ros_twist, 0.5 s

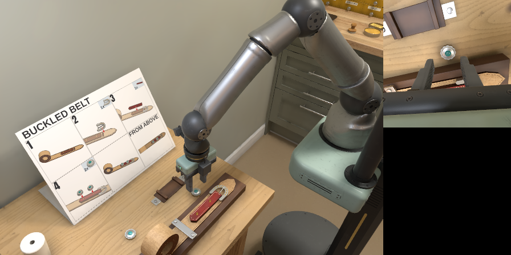R 292 471 55, 0 0 -100, -15 -99 0, 43. Camera -111 954 818, 50 -57 -66, -75 -66 0

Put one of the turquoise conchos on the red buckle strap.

twist: {linear: {x: 0.004, y: -0.004, z: -0.015}, angular: {x: 0.00, y: 0.00, z: 0.22}}
gripper: {position: 0.043}
